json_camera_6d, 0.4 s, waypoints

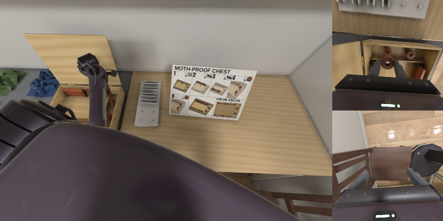R 530 639 395, 0 48 87, -100 -4 2, 110. L -330 -102 773, 1 48 87, -5 87 -48, 36. Base. Head 27 61. Camera 1569, 0 -49 -87
{"right": {"position": [0.530, 0.639, 0.395], "rotation": [-0.044, 0.874, -0.484, -0.999, -0.038, 0.022], "gripper": 0.110}, "left": {"position": [-0.330, -0.102, 0.773], "rotation": [0.999, 0.038, -0.027, -0.046, 0.874, -0.484], "gripper": 0.036}, "base": [0.000, 0.000, 0.000], "head": [0.479, 1.063]}

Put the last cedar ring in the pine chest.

{"right": {"position": [0.530, 0.639, 0.395], "rotation": [-0.044, 0.874, -0.483, -0.999, -0.038, 0.021], "gripper": 0.110}, "left": {"position": [-0.330, -0.087, 0.798], "rotation": [0.999, 0.038, -0.027, -0.046, 0.874, -0.484], "gripper": 0.000}, "base": [0.000, 0.000, 0.000], "head": [0.479, 1.063]}
